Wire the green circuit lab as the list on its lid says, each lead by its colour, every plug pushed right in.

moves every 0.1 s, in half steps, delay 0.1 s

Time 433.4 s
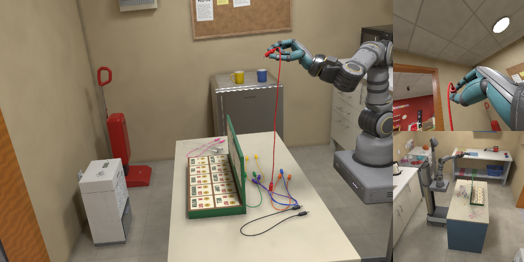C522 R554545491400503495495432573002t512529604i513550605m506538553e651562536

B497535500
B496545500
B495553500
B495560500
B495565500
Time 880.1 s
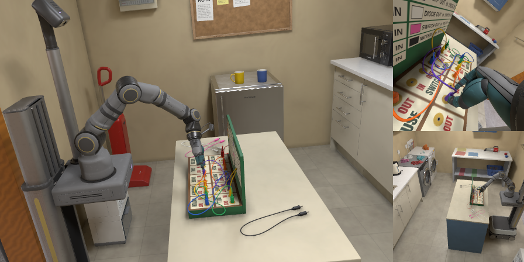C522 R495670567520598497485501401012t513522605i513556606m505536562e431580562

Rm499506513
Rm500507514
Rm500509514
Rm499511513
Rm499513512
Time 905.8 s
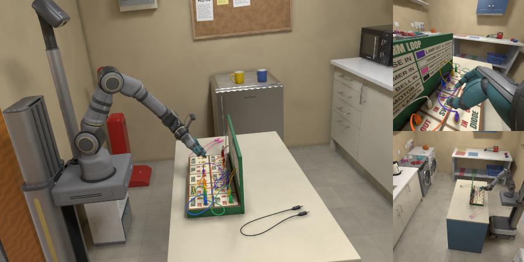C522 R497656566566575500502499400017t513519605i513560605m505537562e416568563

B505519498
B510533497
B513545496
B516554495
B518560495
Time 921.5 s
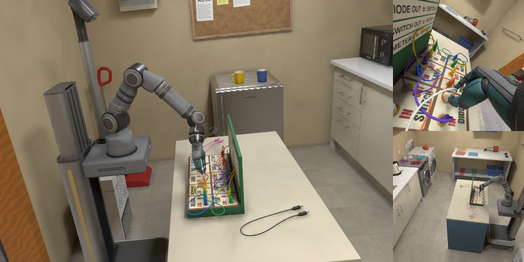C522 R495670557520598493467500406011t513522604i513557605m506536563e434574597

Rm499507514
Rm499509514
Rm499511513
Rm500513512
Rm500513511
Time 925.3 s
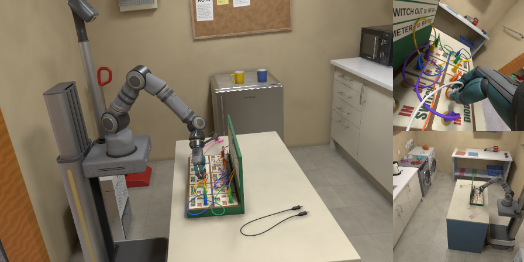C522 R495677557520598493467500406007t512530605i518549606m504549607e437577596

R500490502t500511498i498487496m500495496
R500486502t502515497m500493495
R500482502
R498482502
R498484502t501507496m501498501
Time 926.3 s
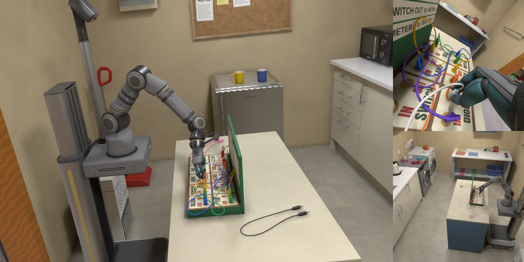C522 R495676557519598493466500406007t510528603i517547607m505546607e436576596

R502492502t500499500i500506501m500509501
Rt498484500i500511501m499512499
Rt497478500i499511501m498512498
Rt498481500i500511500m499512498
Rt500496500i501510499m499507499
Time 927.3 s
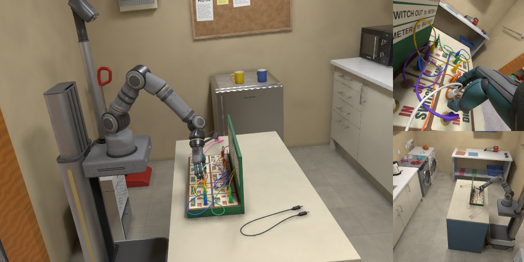C522 R495675557520598493467500406032t510517604i518562606m504561605e436576597

R500494500
R500486500
R500470500
R500454500
R500438500
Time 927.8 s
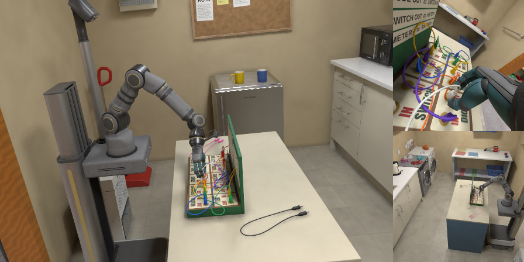C522 R495672557520598493466500406031t510518604i518561606m504561605e435575597

R500432500
R500446498
R500468498
hold
hold
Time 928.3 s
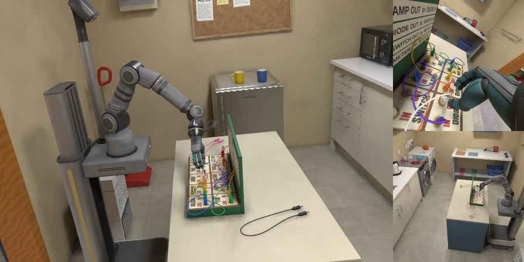C522 R495662557520598493466500406031t510518604i518561606m504561605e430571599

hold
hold
R502492500493492503500t503492500i496507500m501477477
R502484498486482508500t503487500i496513500m501476459
R504470499475464516500t503482500i496517499m502482464
R504460499464450522500t501481500i498518499
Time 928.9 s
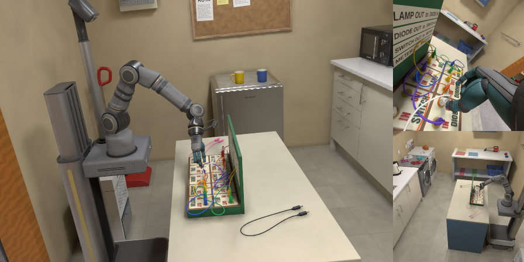C522 R495661557518598490471496404031t512510604i515569606m505538577e430571599

R504452499456436529500t500482499i499517498m500498494
R506450499452430532500m500499495
R504450499450424534500m500499496
R504452501450422534500
R504452501450422532500
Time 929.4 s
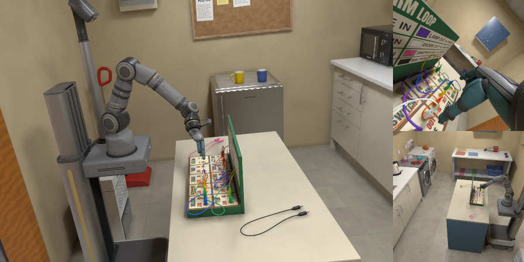C522 R495652556508594467517466407061t512490603i513589604m505537563e425567604

R502454500450422532500
R502452498450422530500
R502452498451422528500
R500450498451426526500
R500452498452430522500
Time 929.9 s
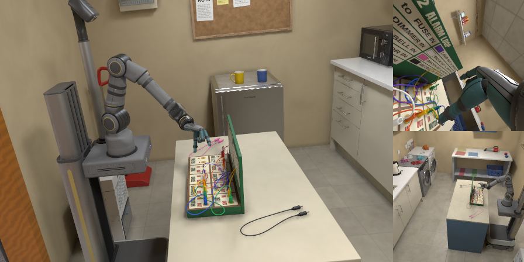C522 R496642555514581443566450444061t512490603i513589604m505537562e416563608

R501452496452436518500
R501454494453440516500
R503460492453444514500
R504468490453448514500
R504488487457448517500
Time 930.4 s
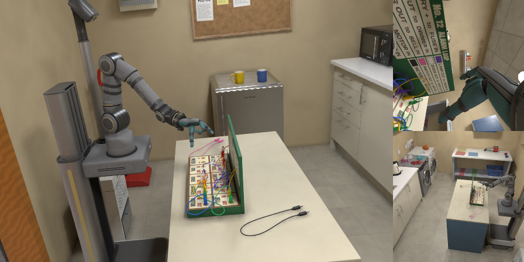C522 R497632553532563429586449493061t512490603i513589604m505537562e407561610

R506506487460448520500
R504524487461448524500
R504534489461446524500
R501538492461442526500
R499540492461438526500
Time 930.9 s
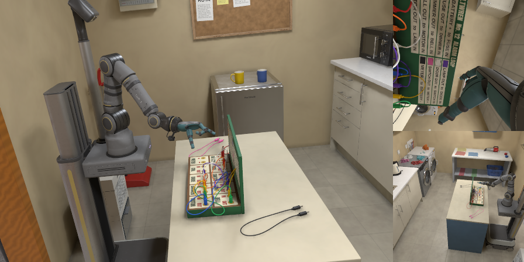C522 R498634551549548427587465535061t512490603i513589604m505537562e408562607

R499540492459436527500
R499540494456432529500
R499540494452428530500
R497540491450424532500
R497540491450422532500
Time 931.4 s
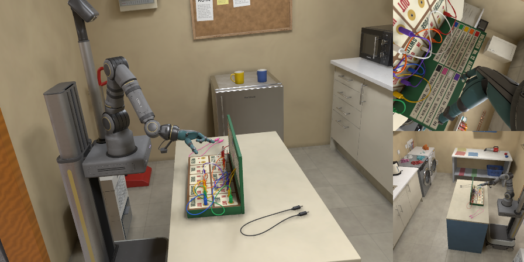C522 R499641550570540441565496576061t512490603i513589604m505537562e414564599

R498538489448422534500
R498536489448424534500e529522460
R498536489447424536500
R500536490447426536500
R502536488447426538500
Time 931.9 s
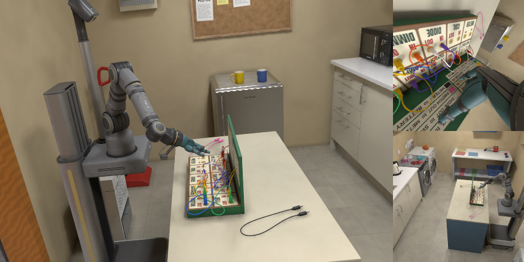C522 R499648549585541468517536592061t512490603i513589604m505537562e420568592

R504534490445426539500
R504534489445428539500
R504536490447430540500
R504536490449434538500
R505530493460448532500
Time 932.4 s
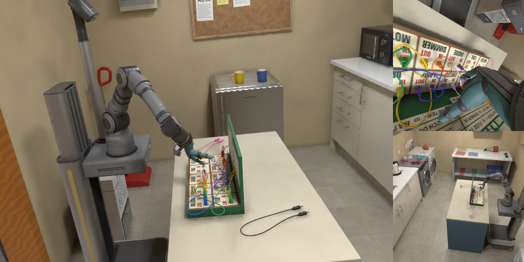C522 R499655548582556492463563569061t512490603i513589604m505537562e427573589

R505522495470462523500
R503512496481478515500
R502506498488488508500
hold
hold
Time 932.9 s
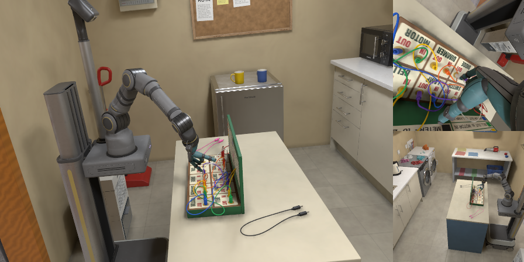C522 R499659547575566499442566547061t512490603i513589604m505537562e433576590

hold
R500500500
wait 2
R500514500
R500526498
R500538498
R498542498
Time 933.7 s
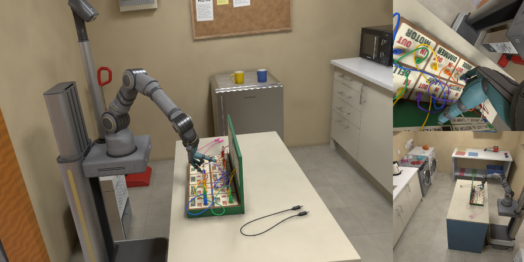C522 R499661547575566499442567546061t512490603i513589604m505537562e434576590

R498542500
R498544500
R498540500
R498536500
R495524503
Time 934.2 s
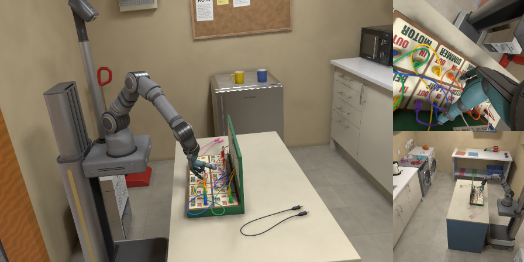C522 R499668547575566499442567546061t512490603i513589604m505537562e436579588

R495512507
R490504512
R486502520
R490502525
R493500529
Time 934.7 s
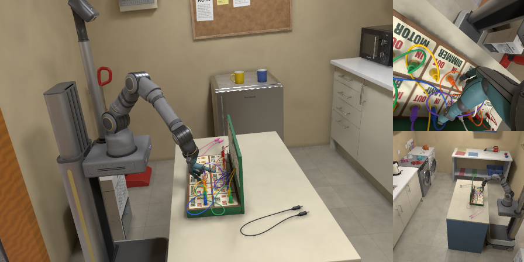C522 R498672548575566499442567546060t512490603i513588604m505537562e436579588

R501500531
R507500532i499503499
R514500527i499503499
R518500523i499503499
R523500520i499503498
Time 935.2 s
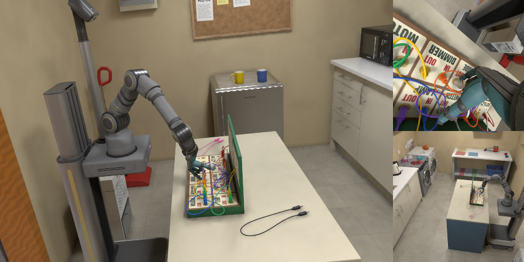C522 R497672553575566499442567546060t512490603i513587604m505537562e435577591

R528498515
R525482510i499503499
R519462505
R512436502
R506422501i500502499
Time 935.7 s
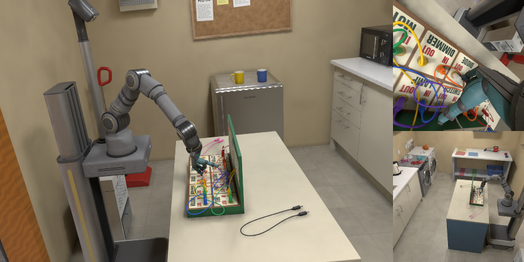C522 R502670556575567499441566546061t512490603i512589604m505537562e436577592

R502436500
hold
Ri501500500
hold
hold
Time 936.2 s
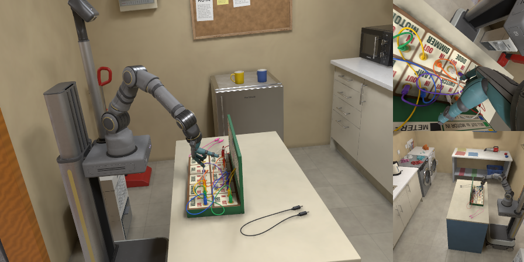C522 R502660557575566499442567546060t512490603i513588604m505537562e433574595

hold
R500496500506506499500t500502501i499497501
R498492502512516500500t500508501i499492501
R493486505524532500500t500512501i499488500
R491482507535548500500t500512501i500489500
R488480508542560501500i500491499
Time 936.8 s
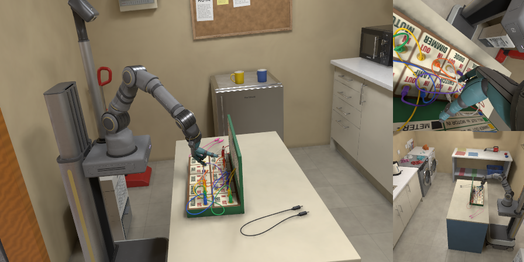C522 R502659557575566497445564554051t512495604i512579606m505537562e433574594

R490480509546570502500t500506499i500489500
R490480510548574504500t500503498i500488500
R492480509548576506500t500507499i500490500
R492482509547578508500t500510500i500495500
R492484509545578510500t500511500i500497500
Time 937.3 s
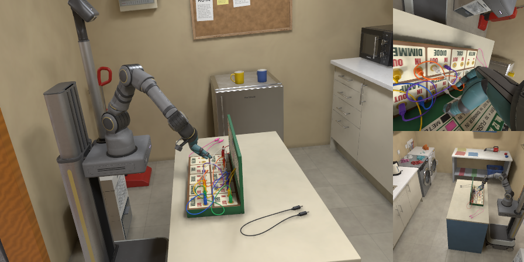C522 R500655558570570484477542588031t513506605i512563605m505537562e429572594

R492488509543580511500t500499500
R490492510538582513500t501510498i502486497m500500499
R490496510536582512500t500501500i500499500m500500501
R490502510536584512500t500505500m500500501
R492508509534584514500t500508499i500497499m500501500
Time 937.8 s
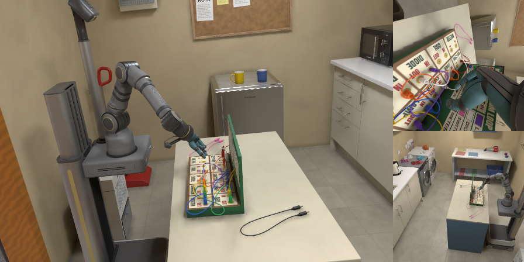C522 R498653559552581472526516595015t513517604i514553604m505536562e425569597

R493512507534584514500t500502500i500503500m500500499
R495516507532584516500m500500499
R495520507532582516500
R493526507534580516500m500500501
R491530507534574516500
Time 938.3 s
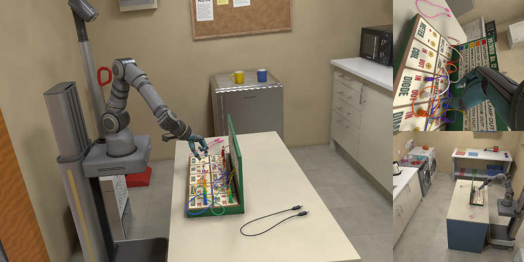C522 R495656561527591469573502569016t513520604i513559605m505537562e422566601

R491528505528558513500e500500500
R491522505520540512500
R493516503513524508500
R496510501
R498506500504506503500
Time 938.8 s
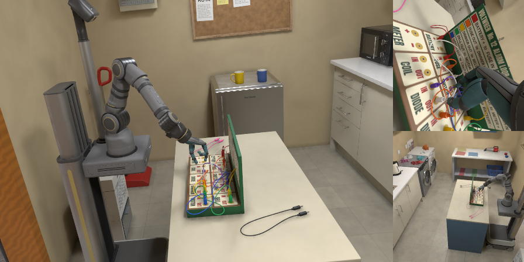C522 R493661562509597479593500537017t513519604i513560605m505537563e422566602

hold
hold
hold
R502500500
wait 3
Rt500503500i500499500
Rt500504500i500497500m500500499
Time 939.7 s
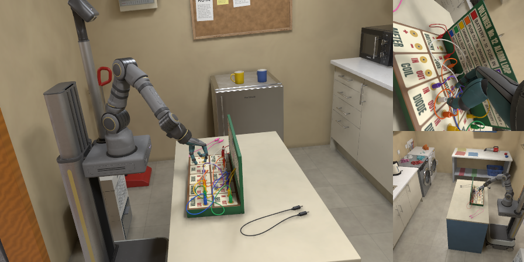C522 R493662562507598480594500535017t513519604i513560605m505537563e422566602

R502498498t502519495i502483495m500500498
R502500498t500501500i500497500m500500499
R506514489t501513497i501488497m500500499
R509530481t499492502i499507502m500500501
R513544472i499505502
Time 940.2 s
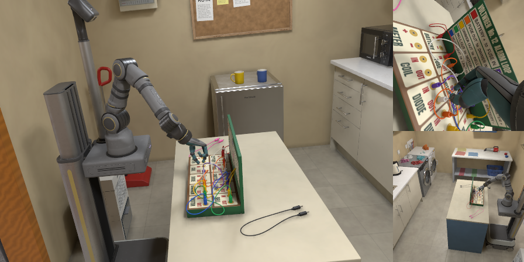C522 R493663562507598480594500535000t514530603i514549603m505537561e422566601

R513546472
R510536477
hold
hold
hold
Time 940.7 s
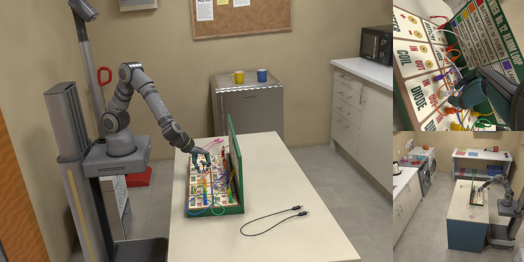C522 R495669558507598481594500535011t513523604i513556606m505537562e429570597

hold
Rt500501500i503500500m499494503
Ri505500499m499498507
Rm499506513
Ri502500500m499507514
Rm500509514
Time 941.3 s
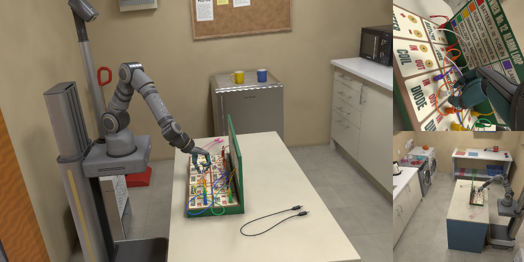C522 R495670557507598480594500535010t513523604i517555605m505535569e429571597

Rm500511513
Rm500513512
Rm500513511
Rm499510509
Rm499507507
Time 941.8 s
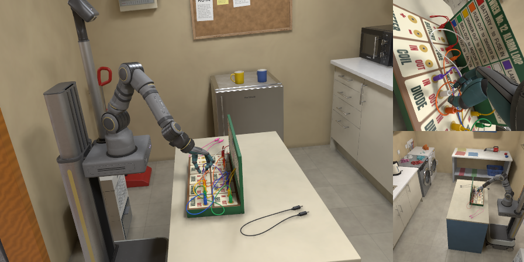C522 R495670557507598480594500535018t513523604i517556606m504551589e429571597

Rm500506506
Rm500506506
Rm500506506
Rm500506505
Rt500506500i500494500m500491503
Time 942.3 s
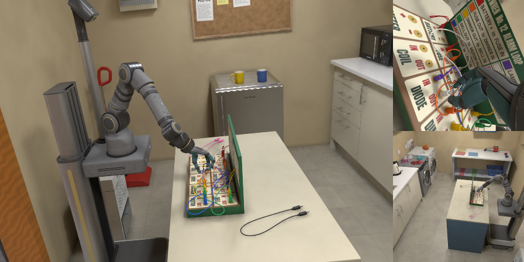C522 R495670557507598480594500535023t513523604i517556606m504562601e429571597

Rt500510500i500490500m500489503
Rm500489503
Rm500489501
hold
Rm500494500
